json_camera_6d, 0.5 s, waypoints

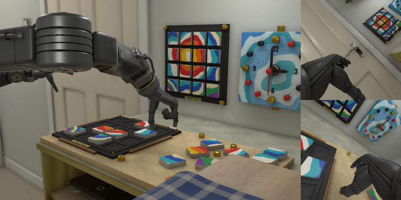R 39 71 912, 0 98 21, 92 -8 38, 38, tips 12 4 105, 12 75 105, 5 36 62, -8 34 53, -18 32 48. L -383 -82 1421, 60 61 52, -59 77 -22, 81, tips 13 10 103, 18 -89 104, 3 -90 105, -11 -90 102, -24 -88 86. Base. Camera 344, -1 -98 -21
{"right": {"position": [0.039, 0.071, 0.912], "rotation": [-0.393, -0.196, 0.899, 0.920, -0.084, 0.383], "gripper": 0.038, "thumb": [0.012, 0.004, 0.105], "index": [0.012, 0.075, 0.105], "middle": [0.005, 0.036, 0.062], "ring": [-0.008, 0.034, 0.053], "little": [-0.018, 0.032, 0.048]}, "left": {"position": [-0.383, -0.082, 1.421], "rotation": [0.539, 0.174, -0.824, -0.592, 0.775, -0.223], "gripper": 0.081, "thumb": [0.013, 0.010, 0.103], "index": [0.018, -0.089, 0.104], "middle": [0.003, -0.090, 0.105], "ring": [-0.011, -0.090, 0.102], "little": [-0.024, -0.088, 0.086]}, "base": [0.000, 0.000, 0.000]}

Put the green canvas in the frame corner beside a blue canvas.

{"right": {"position": [0.125, 0.100, 0.794], "rotation": [0.273, -0.197, 0.941, 0.962, 0.053, -0.268], "gripper": 0.038, "thumb": [0.012, 0.005, 0.105], "index": [0.013, 0.075, 0.105], "middle": [0.005, 0.036, 0.062], "ring": [-0.008, 0.034, 0.056], "little": [-0.018, 0.032, 0.050]}, "left": {"position": [-0.383, -0.082, 1.421], "rotation": [0.539, 0.175, -0.824, -0.592, 0.775, -0.223], "gripper": 0.081, "thumb": [0.013, 0.010, 0.103], "index": [0.018, -0.089, 0.104], "middle": [0.003, -0.090, 0.105], "ring": [-0.011, -0.090, 0.102], "little": [-0.024, -0.088, 0.086]}, "base": [0.000, 0.000, 0.000]}
